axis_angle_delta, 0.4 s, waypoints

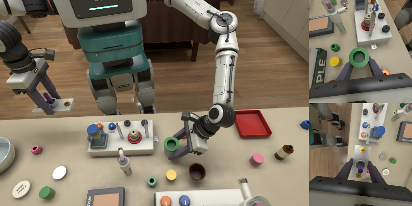R 340 -251 208, 0 0 -100, 98 -22 0, 57. L 539 141 30, -12 -53 -84, -98 22 0, 53. Base. Camera 819 29 663, -64 13 -76, 24 97 -4

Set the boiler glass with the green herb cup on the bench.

right position: 0.0 0.0 0.0; gripper: 5.1
left position: 0.0 0.0 -0.7; rotation: 0.12 -0.99 0.04 0.2; gripper: 7.2
base: 0.0 0.0 0.0
